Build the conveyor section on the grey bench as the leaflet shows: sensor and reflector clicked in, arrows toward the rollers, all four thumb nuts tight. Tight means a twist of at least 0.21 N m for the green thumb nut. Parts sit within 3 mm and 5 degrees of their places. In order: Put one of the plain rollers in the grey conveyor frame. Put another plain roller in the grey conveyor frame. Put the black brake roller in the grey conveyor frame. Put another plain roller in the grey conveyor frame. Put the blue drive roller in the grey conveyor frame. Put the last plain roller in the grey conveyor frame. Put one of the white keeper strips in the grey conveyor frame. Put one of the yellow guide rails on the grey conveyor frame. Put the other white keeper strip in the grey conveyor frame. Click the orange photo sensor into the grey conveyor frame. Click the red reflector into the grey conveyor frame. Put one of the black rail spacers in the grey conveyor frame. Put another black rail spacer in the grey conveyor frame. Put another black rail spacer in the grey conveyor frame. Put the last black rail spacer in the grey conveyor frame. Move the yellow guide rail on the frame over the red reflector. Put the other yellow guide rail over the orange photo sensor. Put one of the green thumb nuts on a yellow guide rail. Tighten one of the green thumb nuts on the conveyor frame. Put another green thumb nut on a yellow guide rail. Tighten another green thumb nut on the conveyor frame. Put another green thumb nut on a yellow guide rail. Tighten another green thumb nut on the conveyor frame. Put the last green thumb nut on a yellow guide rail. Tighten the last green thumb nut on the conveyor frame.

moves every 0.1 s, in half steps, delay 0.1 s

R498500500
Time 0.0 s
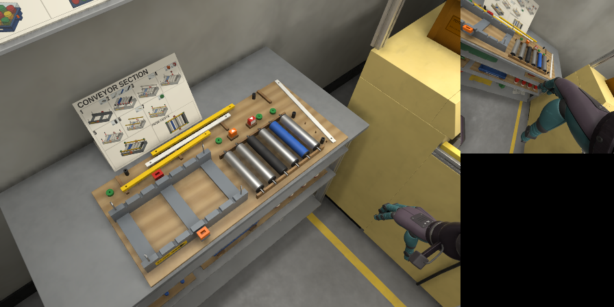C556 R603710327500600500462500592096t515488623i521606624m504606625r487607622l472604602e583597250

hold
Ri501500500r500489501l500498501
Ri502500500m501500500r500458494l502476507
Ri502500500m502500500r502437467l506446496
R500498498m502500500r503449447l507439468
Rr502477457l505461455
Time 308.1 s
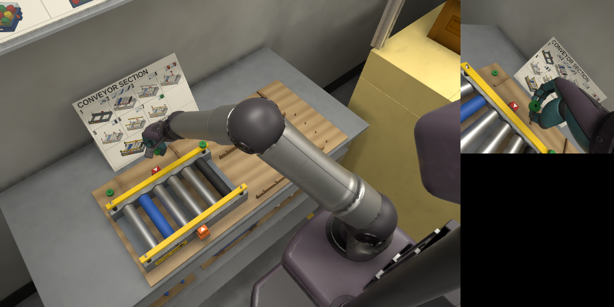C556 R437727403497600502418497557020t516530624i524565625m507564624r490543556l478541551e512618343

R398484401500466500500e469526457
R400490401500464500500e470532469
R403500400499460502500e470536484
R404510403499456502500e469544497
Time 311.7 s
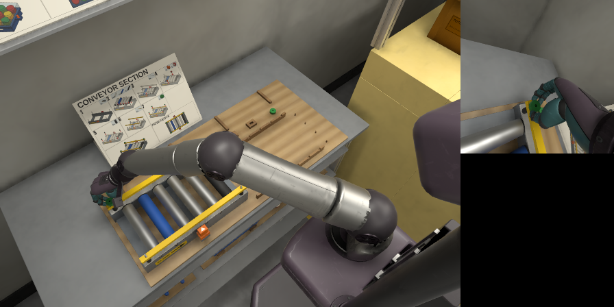C556 R401748369497600499400497502019t514530624i524565625m506564625r490543556l478541551e496644345

Rt500497500i500503500m500504500
Rt500495500i500505500m500505500
R503498499500500500500t501494500i500506500m500506500r500498503l500500503
Ri500503500m500503500r500497504l500499503
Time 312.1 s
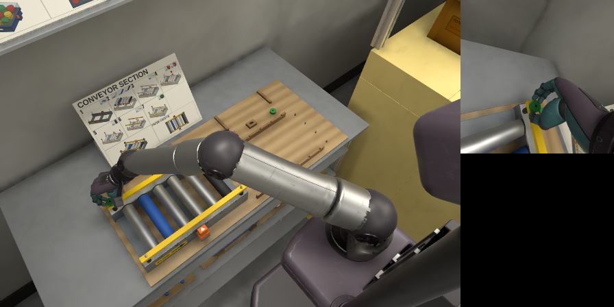C556 R401748369497600498400497502028t514526624i524569625m506569625r490543556l478541551e496644346

Rt501498500r500498506l501498506
R501496498l500499503
R485496484502500496500l500500503
R468496470502500495500r500500502l500500502
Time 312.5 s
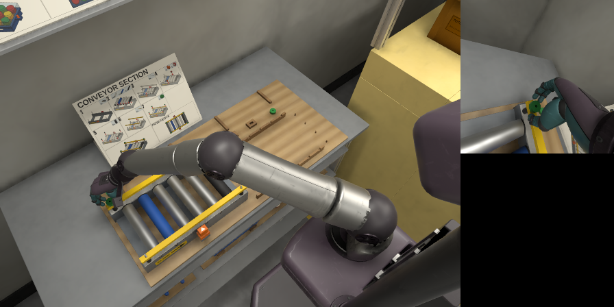C556 R401748369497600498400497502033t515523624i524571625m506571625r490540562l478540556e496645345

R452496469502500495500r500500502
R448498483503500497500r500500502
R452496509r500500502l500500501
R463498532t499507499
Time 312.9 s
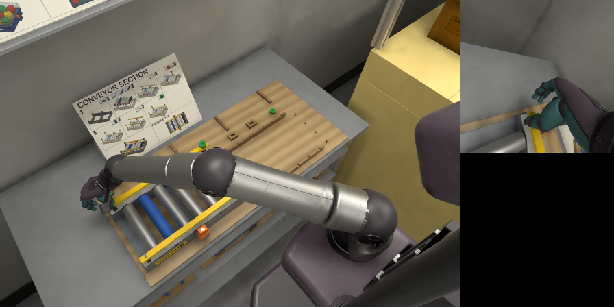C556 R393748365500600499400500502039t517517625i524571625m506571625r490540565l478540558e493651339

R486498549t497507499
R513498554t495505499l501499501
R537498543t493502500
R554500522t493497500e513456510
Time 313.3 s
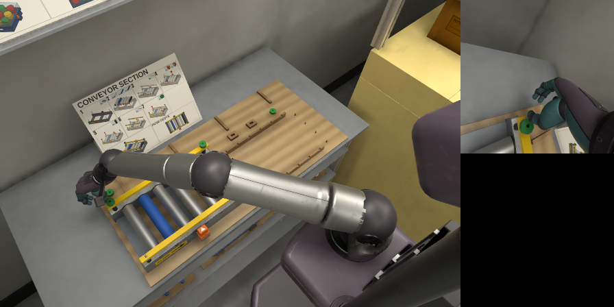C556 R390747371500600500400500502026t518530623i524571625m506571625r490540566l479539559e492657342

R555502495t495494501
R545502468t498491501
R522500451t501490502
R498500446t505491502
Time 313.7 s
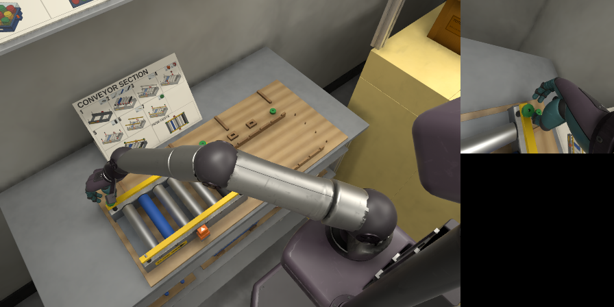C556 R397747371500600500400500502030t507526623i524571625m506571625r490540566l479539560e494650343

R473500459t508495501
R457500478t510501501
R455500506t508507500
R463498532t504511500
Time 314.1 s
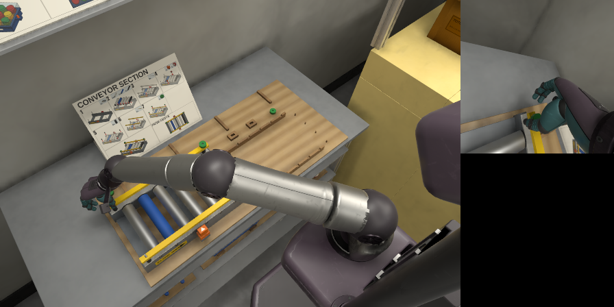C556 R393748365500600500400500502044t516512625i524571625m506571625r490540566l479539560e492651338

R487498547t500511499
R511496553t497510499
R537498544t494505499
R553500524t492499500
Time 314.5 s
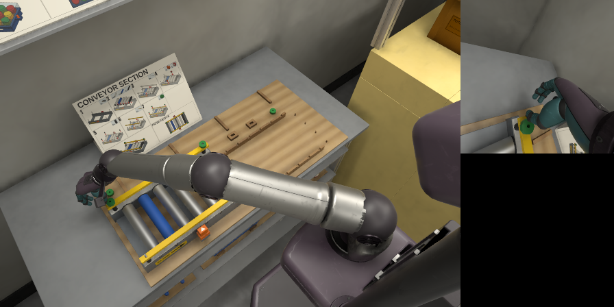C556 R390748371500600500400500502026t522530624i524571625m506571625r490540566l479539560e491658341

R557502495t493494501
R548502472t495489502
R524502452t499486502
R499502445t503486502
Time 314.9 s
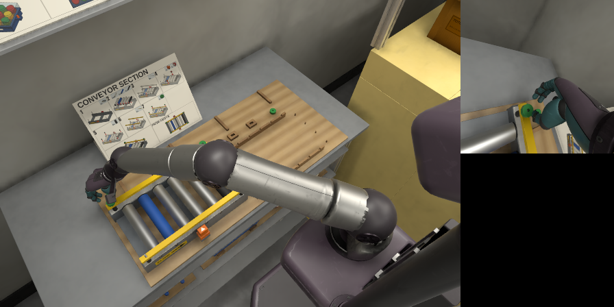C556 R397748372500600500400500502027t508529623i524571625m506571625r490540566l479539560e494650343

R472502454t507492501
R456500476t510499501
R455500506t509506501
R463498532t505510500
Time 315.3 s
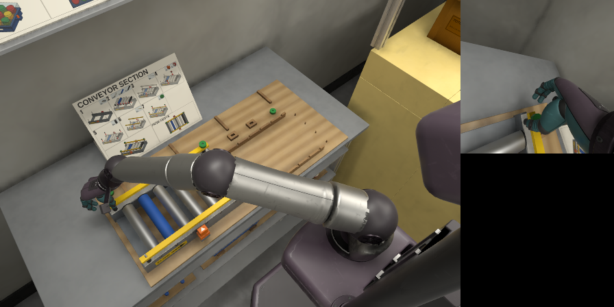C556 R393748365500600500400500502045t516511625i524571625m506571625r490540566l479539560e492651339

R487498547t501511499
R511498553t497510499e504514526
R537498544t494506499e508480521
R554500527t491500500e512458512
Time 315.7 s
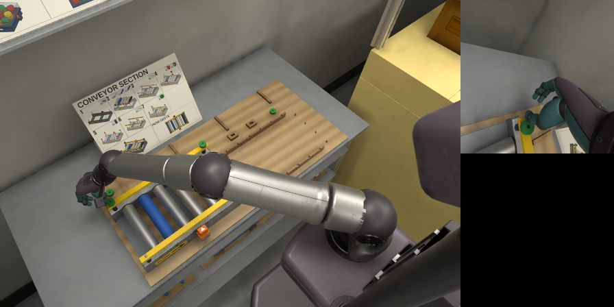C556 R390748370500600500400500502027t523529623i524571625m506571625r490540566l479539560e491658341

R556502497t491494501
R551502475t493488502
R536502468t498485503
Rt502485503
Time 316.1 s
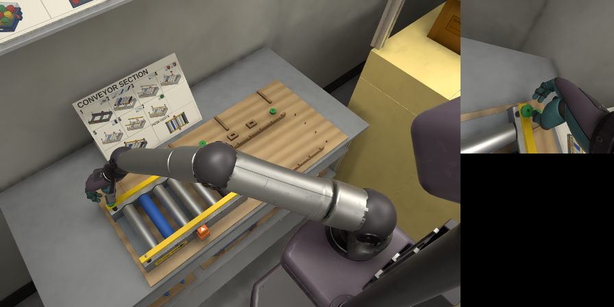C556 R397748372500600500400500502026t508530622i524571625m506571625r490540566l479539560e493650342

R511500485t506491502
Rt506497501
Rt503503500
Rt502505499
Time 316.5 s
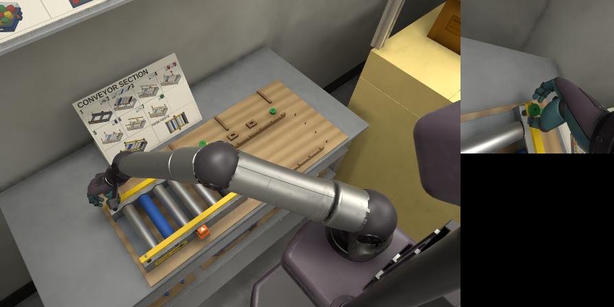C556 R399748369500600500400500502038t514518625i524571625m506571625r490540566l479539560e494648341

hold
hold
Rt500502500
R502496501
hold
Rt500503500
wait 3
Rt500504499
hold
hold
R494498484t500504499
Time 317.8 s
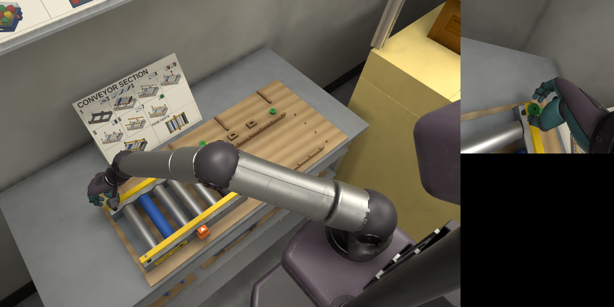C556 R399748369500600500400500502034t515522625i524571625m506571625r490540566l479539560e494648341

R483498470
R465498471t500505499
R454498481
R451498506t501510499
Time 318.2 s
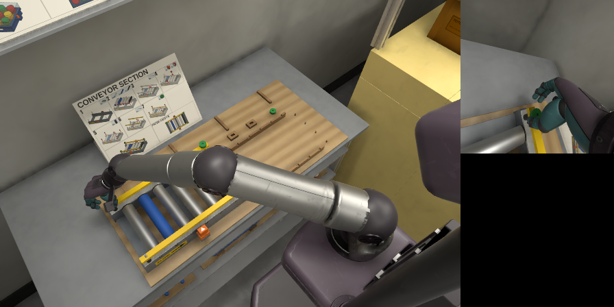C556 R396748366500600500400500502039t515517625i524571625m506571625r490540566l479539560e493649339

R462498531t499512498
R487498547t497510498
R514500551t496504499
R536498536t498497501
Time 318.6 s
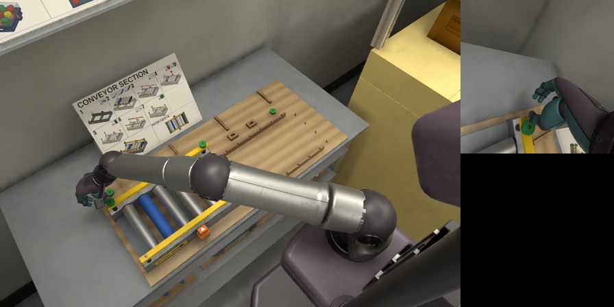C556 R390748370500600500400500502027t516529623i524571625m506571625r490540566l479539560e491658340

R548496515t499494501
R552498488t500492502
R542498466t501493501
R521500450
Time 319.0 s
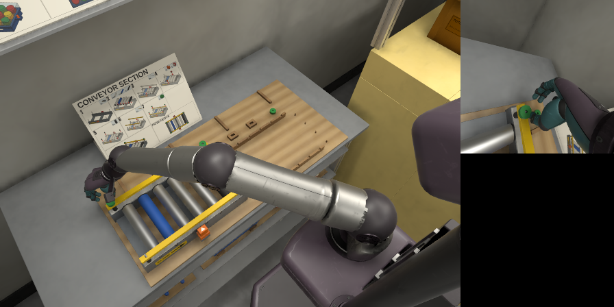C556 R396748373500600500400500502030t512526624i524571625m506571625r490540566l479539560e493652343

R497500444t505495501
R469500453
R449500472t506502500
R443500505t504506500
